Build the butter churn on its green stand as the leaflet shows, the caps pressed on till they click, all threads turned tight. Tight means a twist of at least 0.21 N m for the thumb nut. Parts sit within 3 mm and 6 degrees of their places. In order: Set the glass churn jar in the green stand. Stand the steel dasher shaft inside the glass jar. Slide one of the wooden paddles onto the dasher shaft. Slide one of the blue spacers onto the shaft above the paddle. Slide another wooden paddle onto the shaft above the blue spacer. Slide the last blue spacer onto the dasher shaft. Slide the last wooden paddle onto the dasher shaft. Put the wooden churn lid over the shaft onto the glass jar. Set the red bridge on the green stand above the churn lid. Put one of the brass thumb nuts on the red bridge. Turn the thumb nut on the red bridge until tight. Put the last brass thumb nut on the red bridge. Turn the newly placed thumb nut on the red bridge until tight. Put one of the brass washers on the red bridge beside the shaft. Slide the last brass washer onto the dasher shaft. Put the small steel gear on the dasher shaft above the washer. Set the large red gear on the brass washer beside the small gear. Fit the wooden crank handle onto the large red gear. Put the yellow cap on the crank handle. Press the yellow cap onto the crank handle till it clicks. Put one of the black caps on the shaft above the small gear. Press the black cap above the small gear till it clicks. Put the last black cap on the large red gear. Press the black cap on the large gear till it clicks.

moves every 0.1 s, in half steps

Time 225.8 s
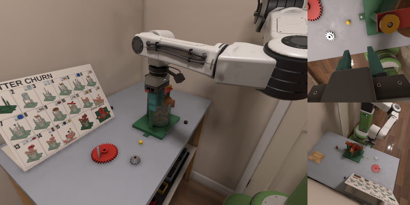C527 R506573379500600500553500585038e563512320

R466576434
R463576436e516520499
R463576438
R458574441
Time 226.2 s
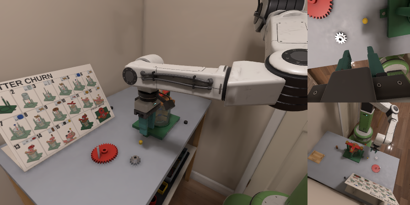C527 R499590365500600500553500585038e567518320

R455572447
R458566451
R468550463
R480532476
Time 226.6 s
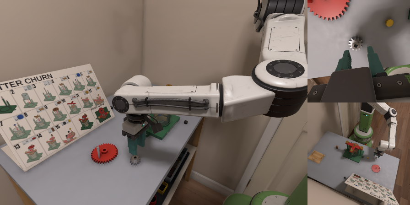C527 R491602356500600500553500585038e564523323

R490514490
R496504497
hold
hold
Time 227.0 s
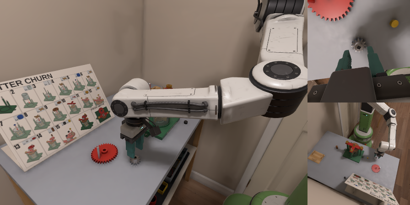C527 R490604355500600500553500585038e564524324

R502516500
R502536498
R500544500
R500536500e496512509
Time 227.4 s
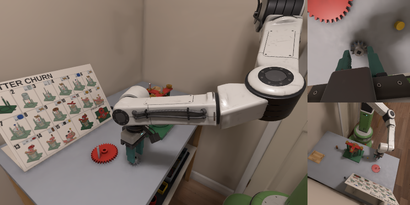C527 R490611355500600500553500585038e564527326

R500522500
hold
hold
R500498500500500500462
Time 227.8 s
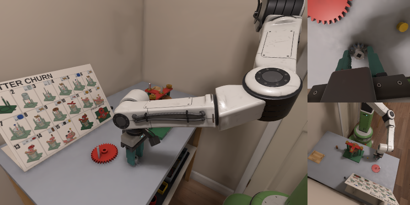C527 R490613355500600500553500585038e563528326

hold
hold
hold
hold
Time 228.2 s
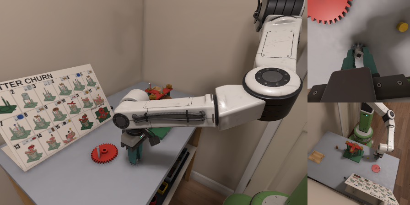C527 R490612355500600500553500585021e563528326

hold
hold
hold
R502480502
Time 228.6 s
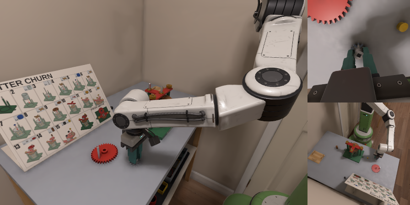C527 R490612355500600500553500585021e563528326

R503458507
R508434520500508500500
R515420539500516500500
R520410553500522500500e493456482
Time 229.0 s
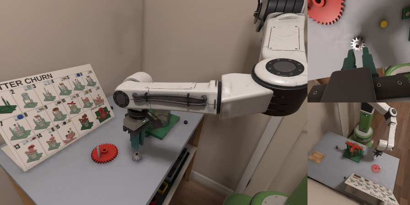C527 R492597361499600500559501581015e564523323

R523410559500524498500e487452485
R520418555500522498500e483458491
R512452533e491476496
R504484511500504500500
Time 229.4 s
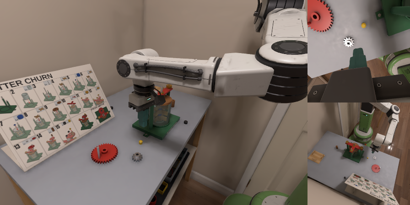C527 R496584370500600500568500573000e562514321

hold
hold
R499510494500500500538
R495526485500498500500
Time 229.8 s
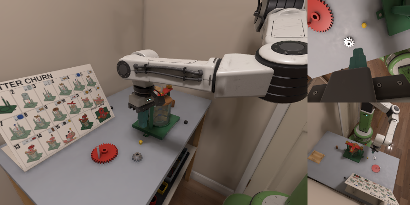C527 R495585369500600499569501573000e562515321

R491544474
R490558468500498500500
R488564465500498500500
R488560467500498500500
